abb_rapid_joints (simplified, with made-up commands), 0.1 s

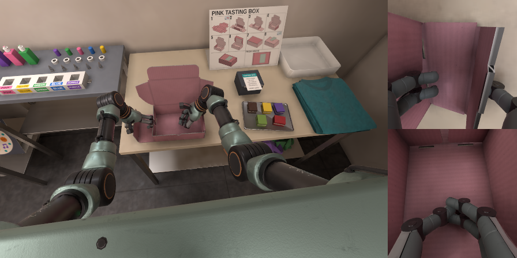R joints 30 -11 51 23 -76 3, 565 -10 18, 4 53 -84, 100 -6 1, 0, tips 0 -4 142, 12 -2 144, -12 -3 138. L joints 26 1 61 18 -84 -95, 568 174 12, 7 -30 -95, 7 95 -30, 45, tips 0 36 130, 12 -26 129, -12 -27 130. Torso joints 803. Base. Camera 113 -5 747, 49 -7 -87, -13 -99 0
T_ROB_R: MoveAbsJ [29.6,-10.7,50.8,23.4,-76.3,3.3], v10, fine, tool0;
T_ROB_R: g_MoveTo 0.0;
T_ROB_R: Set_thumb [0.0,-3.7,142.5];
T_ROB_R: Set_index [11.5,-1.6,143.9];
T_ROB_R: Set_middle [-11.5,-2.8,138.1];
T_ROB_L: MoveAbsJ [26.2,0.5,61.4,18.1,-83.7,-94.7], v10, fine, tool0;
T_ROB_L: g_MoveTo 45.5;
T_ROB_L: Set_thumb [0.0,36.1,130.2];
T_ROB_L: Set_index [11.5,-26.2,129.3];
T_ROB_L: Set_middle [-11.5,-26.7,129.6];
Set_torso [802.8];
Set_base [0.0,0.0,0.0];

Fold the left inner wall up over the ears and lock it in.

T_ROB_R: MoveAbsJ [29.8,-10.2,47.1,24.0,-74.0,2.1], v200, fine, tool0;
T_ROB_R: g_MoveTo 0.2;
T_ROB_R: Set_thumb [0.0,18.1,129.0];
T_ROB_R: Set_index [11.5,-17.9,134.4];
T_ROB_R: Set_middle [-11.5,-10.8,137.1];
T_ROB_L: MoveAbsJ [26.2,-0.6,63.7,17.6,-86.0,-93.5], v100, fine, tool0;
T_ROB_L: g_MoveTo 32.3;
T_ROB_L: Set_thumb [0.0,29.8,129.9];
T_ROB_L: Set_index [11.5,-27.1,130.3];
T_ROB_L: Set_middle [-11.5,-27.7,130.6];
Set_torso [801.5];
Set_base [0.0,-0.1,0.0];
